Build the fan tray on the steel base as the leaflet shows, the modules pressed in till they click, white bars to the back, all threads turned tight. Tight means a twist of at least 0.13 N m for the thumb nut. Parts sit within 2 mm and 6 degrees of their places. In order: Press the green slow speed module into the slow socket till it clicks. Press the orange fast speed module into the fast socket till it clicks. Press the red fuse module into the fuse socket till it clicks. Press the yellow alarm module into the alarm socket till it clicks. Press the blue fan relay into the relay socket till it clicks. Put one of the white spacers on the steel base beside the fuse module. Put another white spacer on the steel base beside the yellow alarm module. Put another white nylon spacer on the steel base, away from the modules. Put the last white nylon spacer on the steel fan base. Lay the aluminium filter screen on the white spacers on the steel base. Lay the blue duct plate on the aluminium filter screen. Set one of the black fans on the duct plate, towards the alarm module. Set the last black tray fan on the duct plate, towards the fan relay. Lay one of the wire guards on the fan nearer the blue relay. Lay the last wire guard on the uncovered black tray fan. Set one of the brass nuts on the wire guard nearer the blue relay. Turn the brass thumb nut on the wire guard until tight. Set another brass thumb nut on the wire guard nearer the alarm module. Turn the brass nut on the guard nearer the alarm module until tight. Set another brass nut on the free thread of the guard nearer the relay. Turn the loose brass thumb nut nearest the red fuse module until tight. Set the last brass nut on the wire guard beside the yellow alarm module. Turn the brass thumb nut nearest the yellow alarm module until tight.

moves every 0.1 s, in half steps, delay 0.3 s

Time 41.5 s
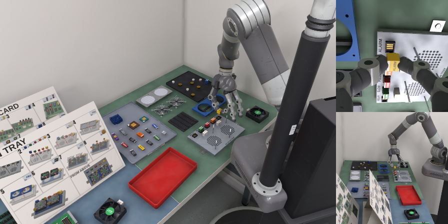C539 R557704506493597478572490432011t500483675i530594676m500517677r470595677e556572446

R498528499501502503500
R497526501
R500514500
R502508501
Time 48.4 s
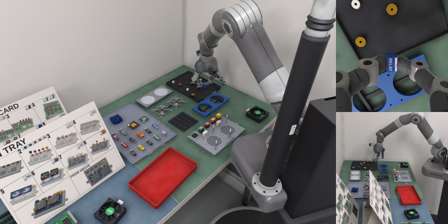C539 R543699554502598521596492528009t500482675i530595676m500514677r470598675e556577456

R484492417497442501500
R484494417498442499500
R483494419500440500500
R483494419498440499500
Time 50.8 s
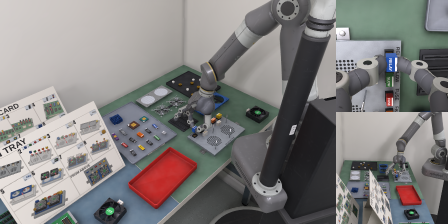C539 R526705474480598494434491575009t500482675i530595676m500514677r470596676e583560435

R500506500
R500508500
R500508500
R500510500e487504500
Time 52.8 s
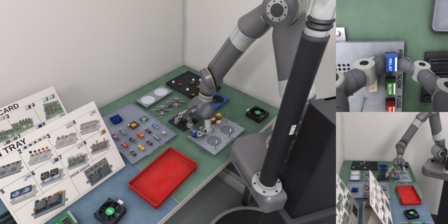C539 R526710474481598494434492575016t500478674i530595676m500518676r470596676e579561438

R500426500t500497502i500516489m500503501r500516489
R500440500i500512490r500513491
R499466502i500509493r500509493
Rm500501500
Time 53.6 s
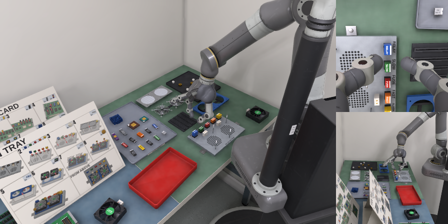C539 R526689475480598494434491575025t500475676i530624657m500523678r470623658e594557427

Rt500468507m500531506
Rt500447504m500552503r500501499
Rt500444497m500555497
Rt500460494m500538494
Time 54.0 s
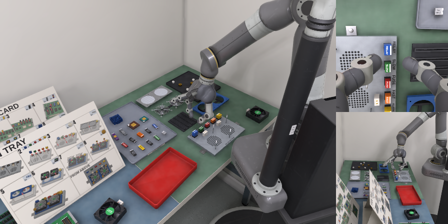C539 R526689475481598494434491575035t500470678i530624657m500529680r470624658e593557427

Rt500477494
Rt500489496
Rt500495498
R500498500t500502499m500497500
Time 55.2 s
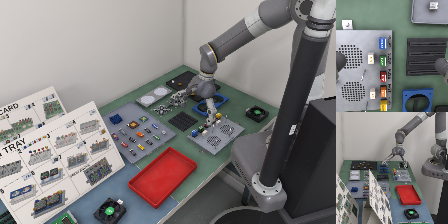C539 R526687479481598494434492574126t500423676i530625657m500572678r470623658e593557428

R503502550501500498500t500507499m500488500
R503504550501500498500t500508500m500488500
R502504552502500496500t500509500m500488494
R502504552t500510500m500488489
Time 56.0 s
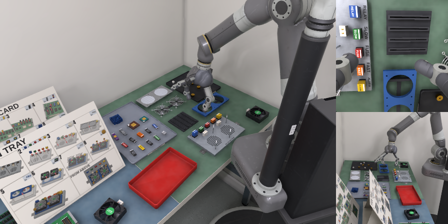C539 R527688501485599495433493574076t500441676i530625657m500540670r470623658e583560438

R502506552504500497500t500512488m500488500
R503506550t500513484m500495500
R502508552501500498500t500512488m500495500
R502508552501500498500t500509493
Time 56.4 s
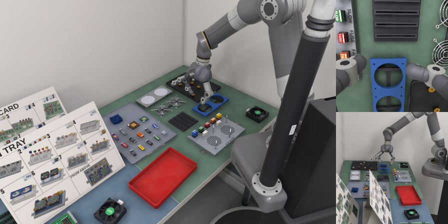C539 R528689513486599496433494574049t500454672i530625657m500527660r470623658e578563445

R503508550t500506498
R503508550503500499500t500505500e477520527
R502508552504500497500t500505501m500499500
R500510551t500506501
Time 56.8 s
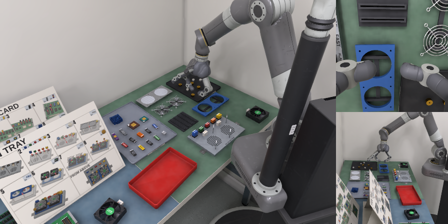C539 R528691524488599496433495574029t500468657i530625657m500521660r470623658e574567452

R503510550501500498500t500505500
R505510551501500498500t500505500
R503510550504498497500t500501499i500499501m500496498r500501499
R501510549t500506497i500494505m500489495r500498502
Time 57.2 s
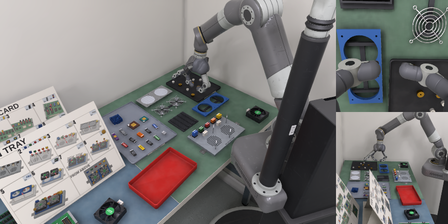C539 R529693536490599497433495574022t500474658i530625657m500520660r470623658e569572459

R500510551501500498500t500501499i500500501m500497499r500501499
R502510552t500501501i500502499m500504502r500502498
R503510550503500499500
R503510550504500497500r500503497
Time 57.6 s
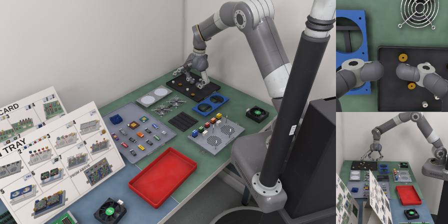C539 R529695546491600498432495573015t500477657i530623658m500516658r470623659e566577466

R503512550
R502514552
R501512549503500499500i500502498r500504496
R503510550504500497500
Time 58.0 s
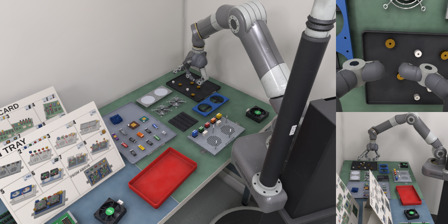C539 R530697559493600499432496573018t500478658i530623658m500519660r470622659e564584474

R501512549
R503514550501500498500
R503514550501500498500i500503497
R501514549503500499500
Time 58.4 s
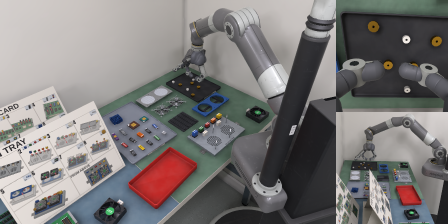C539 R531700570495600500432497573018t500478658i530623659m500519660r470622659e562592482

R502516547503500499500
R502516547501500498500
R501516545501500498500
R503514541503500499500
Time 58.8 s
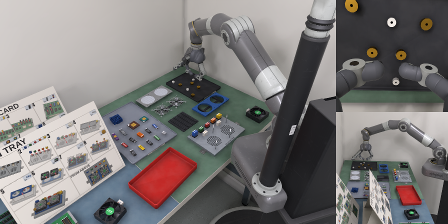C539 R531703581496600500432497573018t500478658i530623659m500519660r470622659e562602490

R502514534503500499500
R502514529
R502514525
R501512521503500499500
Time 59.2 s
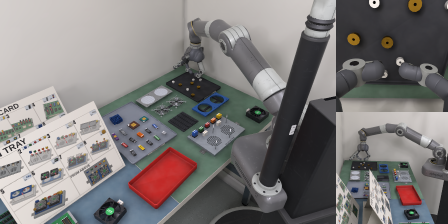C539 R532706591498600501432498573018t500478658i530622659m500519660r470622659e562614498

R500512513
R500510509
R500506504
hold
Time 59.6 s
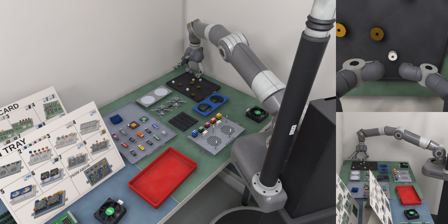C539 R532710596499600502432498573018t500478658i530622659m500519660r470622659e562623502

R500500500
hold
R500502500
R500514500
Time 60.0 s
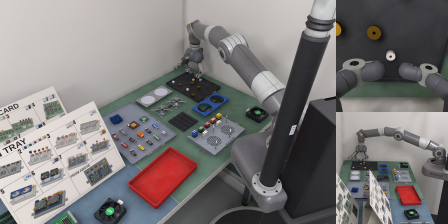C539 R532711597499600502432498573018t500478658i530622659m500519660r470622659e563625503

R500528500500502500500
R502534501
R500530500t500504500i500502498m500496500r500503498
R500518500t500505500m500495500
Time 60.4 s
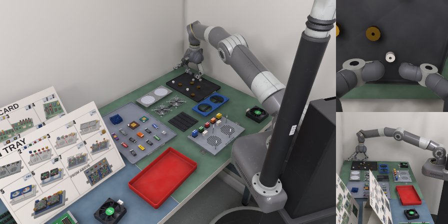C539 R532713597499600502432498573018t500478658i530622659m500519660r470622659e563625503

R500508500t500505500m500495500
R500504500t500504500m500495500
Rt500504500m500495500
Rt500499500m500499500
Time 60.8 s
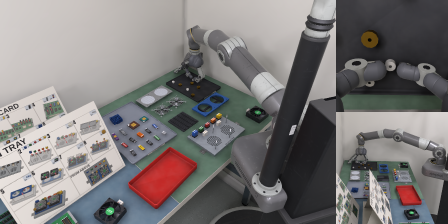C539 R532718597499600502432498574011t500481658i530622660m500516660r470624658e562628504

Rt500501498i500502498m500497498r500499501
Rt500502498i500499500m500495497r500494505
Rt500502498i500498502r500493506
Rt500504498i500497502m500495497r500492506
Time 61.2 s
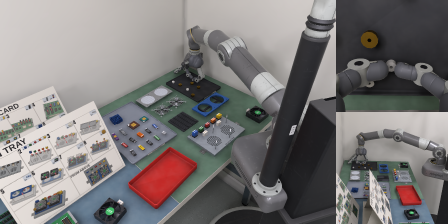C539 R532719597499600502432498574007t500483659i530621660m500513661r470625657e562628504

R500498500i500497502m500494497r500492506
R500492500i500496503m500493497r500492506
R500482500t500505497i500498502m500492496r500492505
R501468498i500499501r500492505
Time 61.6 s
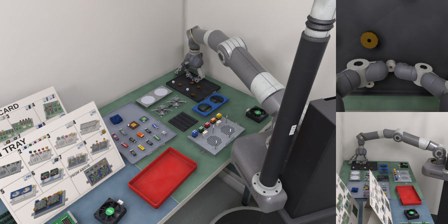C539 R532719597499600502432498574007t500483658i530615665m500513660r470617663e562628504

R502458496i500499501r500492505
R502446490i500498501r500492505
R503440479r500492505
R505440456i500499501r500493504
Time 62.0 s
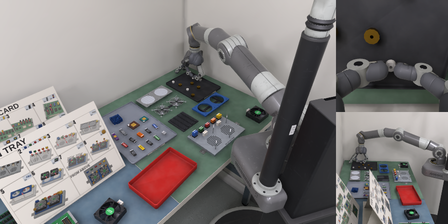C539 R532715597499600502432498574006t500483658i530610669m500513660r470608669e562626503

R508446435498498499500i500496502e491404445
R510456418498496499500
R510468408498496499500
R513476402498496499500i500496502
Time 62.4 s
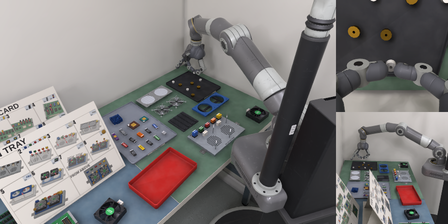C539 R533701589498600502432497573006t500483658i530608670m500513660r470598675e562613498

R514480399498496499500i500495502
R513484396498496499500
R513488396498496499500i500495502
R513490396i500495502
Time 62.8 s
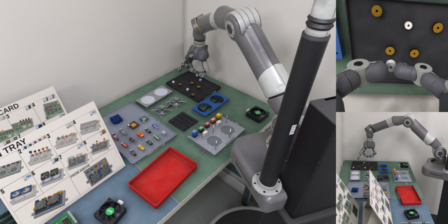C539 R535694569498600502430497571006t500483658i530602673m500513660r470597676e563591482

R513492396498496499500
R513494396
R513496396498496499500
R513498396498496499500
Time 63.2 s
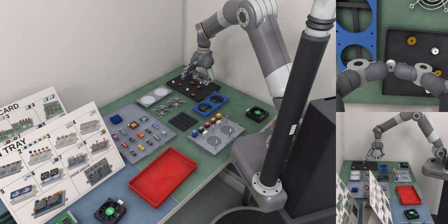C539 R538692545498600502428497569006t500483658i530596676m500513660r470597676e568575465

R513498396498496499500
R513500396499496497500
R512502395499496497500
R512504395498496499500
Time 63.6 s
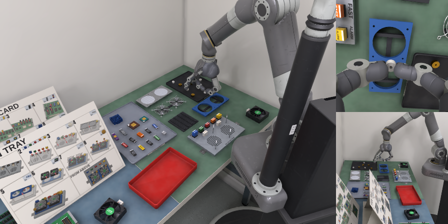C539 R541691522498600502426497567006t500483658i530595676m500513660r470597676e576565449

R513506398498496499500
R513510402496496498500
R512516408
R508522431498498499500
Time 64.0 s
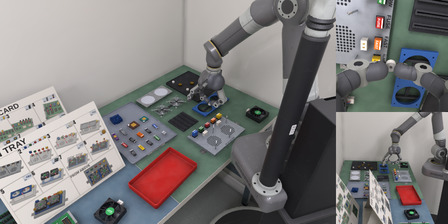C539 R543691501498600503424497565006t500483658i530595676m500513660r470597676e586559436

R506526459
R502520481497498501500
hold
hold
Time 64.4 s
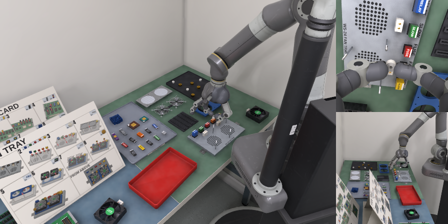C539 R546695481499600502423498563006t500483658i530595676m500513660r470597676e594557427

hold
R500510500
R500520500
R500520500
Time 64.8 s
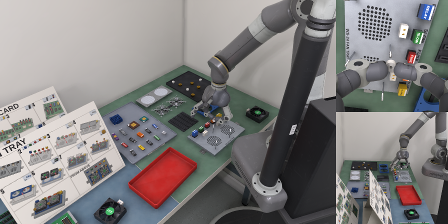C539 R546697479498600501422498563006t500483658i530595676m500513660r470597676e594557428

R501516498
R501510498
R500506500
R500506500
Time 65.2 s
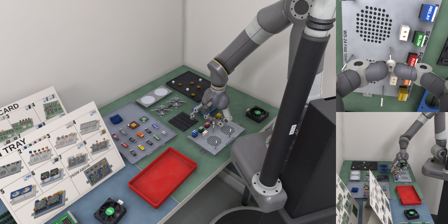C539 R546701479498600501422498563006t500483658i530595676m500513660r470597676e591558430

R500506500
R500506500
R500506500
hold
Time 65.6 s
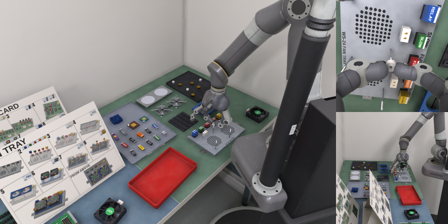C539 R546703479498600501422498563006t500483658i530595676m500513660r470597676e590558431

hold
hold
R500514500
R500530500
R500538500
